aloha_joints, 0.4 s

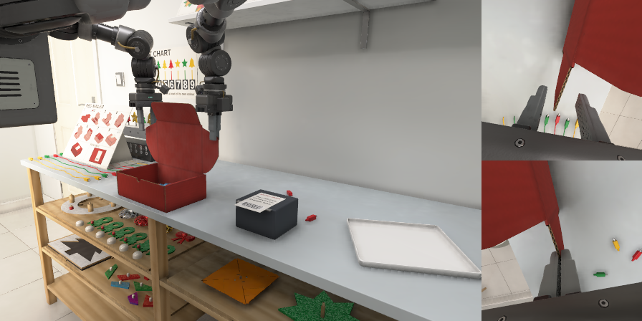R joints 107 11 -123 79 -63 23 -105, 603 -147 1007, 0 2 -100, 99 -13 -1, 2. L joints 104 11 -122 65 -69 26 -131, 640 177 1007, -1 -2 -100, -99 10 1, 40. Torso joints 787. Base. Camera -158 -708 1149, 83 51 -22, 52 -85 1
[1.820, 0.184, -2.124, 1.133, -1.201, 0.452, -2.283, 0.36, 1.875, 0.198, -2.142, 1.376, -1.108, 0.398, -1.826, 0.02, 0.787, 0.000, 0.000, 0.000]

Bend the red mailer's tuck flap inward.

[1.819, 0.191, -2.118, 1.146, -1.195, 0.436, -2.275, 0.00, 1.874, 0.194, -2.143, 1.372, -1.109, 0.399, -1.825, 0.01, 0.787, 0.000, 0.000, 0.000]
